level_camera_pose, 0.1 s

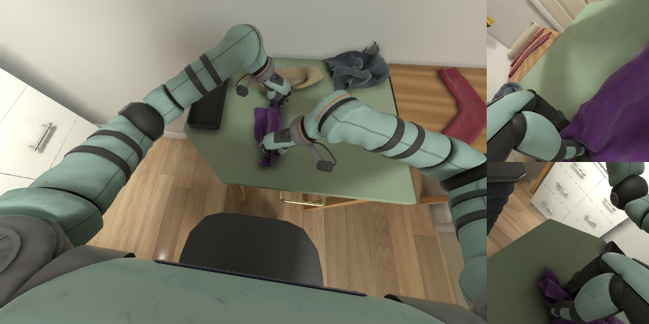R 61 428 173, 0 100 -1, -99 0 16, 0, tips 12 30 105, 17 42 105, 3 42 107. L 89 428 339, 1 100 0, -100 1 10, 0, tips 12 -29 106, 18 -41 105, 4 -40 105. Base. Camera 1203, -4 94 33, 100 4 0
R515607293500600499401500516000t500500500i500500500m500500500 L522607335501600500400501510000t500500500i500500500m500500500 B500500500

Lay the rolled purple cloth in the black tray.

R515606294t501517494i499490496m501494497 L522606335t501489497i499506498m500503499
